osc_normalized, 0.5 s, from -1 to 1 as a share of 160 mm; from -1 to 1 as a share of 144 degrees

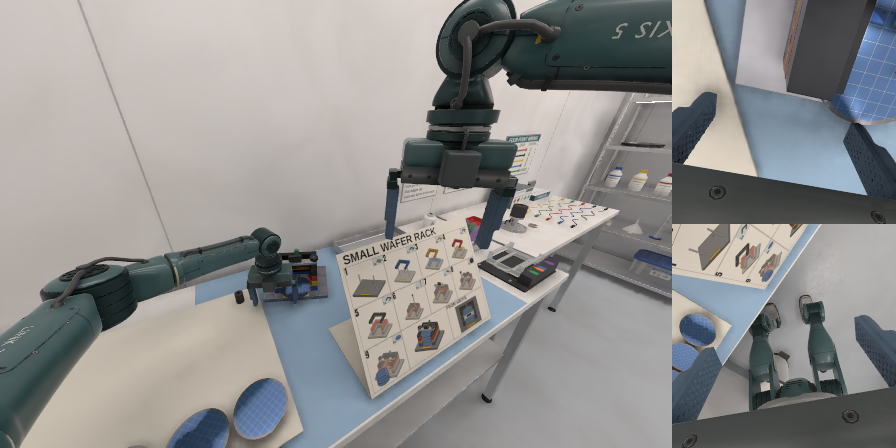R 413 -56 377, 0 0 -100, 0 -100 0, 110. L 571 302 28, 7 2 -100, 30 -95 0, 105. Base. Camera 119 19 522, 88 19 -44, 21 -98 0

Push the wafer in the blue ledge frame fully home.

[0.000, 0.000, 0.000, 0.000, 0.000, 0.000, -1.00, 0.159, 0.053, -0.004, -0.001, 0.001, -0.001, -0.91, 0.000, 0.000, 0.000]
